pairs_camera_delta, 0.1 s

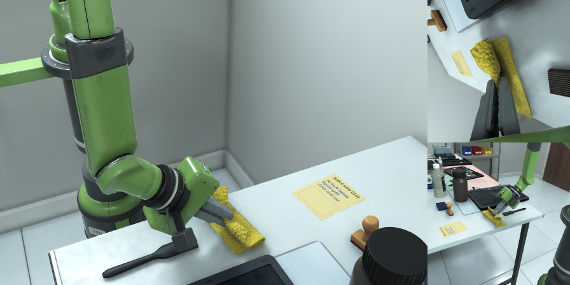R 25 124 756, 65 39 65, -64 74 20, 4. Camera 572, 1 -80 -60

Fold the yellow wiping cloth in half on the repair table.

position x=-10 y=+5 z=+2 rotation rx=+0.5 ry=+1.6 rz=-1.3 grip=+20
